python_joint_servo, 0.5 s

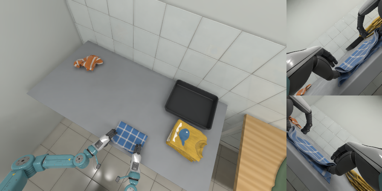R joints 71 37 -84 108 -27 -56 93, 646 -80 815, 70 18 -69, 67 18 72, 24, tips 15 27 125, 21 67 125, 4 66 125. L joints 56 35 -64 108 -26 -49 78, 649 96 815, 70 -17 -69, -67 16 -72, 24, tips 15 -27 124, 21 -66 125, 4 -66 125. Torso joints 166. Base. Camera 549 -97 1692, 45 16 -88, 45 -89 7
right.servo_j([1.240, 0.647, -1.469, 1.877, -0.466, -0.974, 1.619])
right.gripper.move(0.024)
right.move_thumb(0.015, 0.027, 0.125)
right.move_index(0.021, 0.067, 0.125)
right.move_middle(0.004, 0.066, 0.125)
left.servo_j([0.970, 0.619, -1.118, 1.885, -0.449, -0.860, 1.353])
left.gripper.move(0.024)
left.move_thumb(0.015, -0.027, 0.124)
left.move_index(0.021, -0.066, 0.125)
left.move_middle(0.004, -0.066, 0.125)
torso.move(0.166)
base.move(0.000, 0.000, 0.000)

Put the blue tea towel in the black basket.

right.servo_j([1.181, 0.673, -1.467, 1.941, -0.577, -1.015, 1.648])
right.move_thumb(0.015, 0.026, 0.124)
left.servo_j([0.906, 0.649, -1.124, 1.953, -0.580, -0.880, 1.426])
left.move_index(0.021, -0.067, 0.125)
left.move_middle(0.004, -0.067, 0.125)
